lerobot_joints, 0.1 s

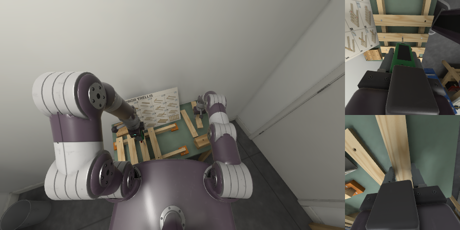R joints 3 91 -11 61 0 38 -9, 580 -217 39, 0 0 -100, 11 -99 0, 44. L joints 1 -2 38 123 1 20 -82, 308 190 263, 1 -1 -100, -98 -18 -1, 46. Torso joints 857. Base. Camera 15 0 901, 56 0 -83, 0 -100 0
{"right_j1.pos": 3.1, "right_j2.pos": 90.5, "right_j3.pos": -10.7, "right_j4.pos": 61.4, "right_j5.pos": -0.3, "right_j6.pos": 38.4, "right_j7.pos": -9.3, "right_grip.pos": 47, "left_j1.pos": 0.7, "left_j2.pos": -2.4, "left_j3.pos": 38.0, "left_j4.pos": 123.5, "left_j5.pos": 1.1, "left_j6.pos": 20.2, "left_j7.pos": -81.5, "left_grip.pos": 49, "t1.pos": 857.4, "forward.pos": 0.0, "left.pos": 0.0, "turn_left.pos": 0.0}

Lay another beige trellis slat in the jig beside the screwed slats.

{"right_j1.pos": 3.1, "right_j2.pos": 91.0, "right_j3.pos": -12.0, "right_j4.pos": 62.2, "right_j5.pos": -0.3, "right_j6.pos": 38.3, "right_j7.pos": -9.3, "right_grip.pos": 36, "left_j1.pos": -9.6, "left_j2.pos": -4.2, "left_j3.pos": 35.4, "left_j4.pos": 131.3, "left_j5.pos": 3.0, "left_j6.pos": 17.0, "left_j7.pos": -73.2, "left_grip.pos": 39, "t1.pos": 857.0, "forward.pos": 0.0, "left.pos": 0.0, "turn_left.pos": 0.0}
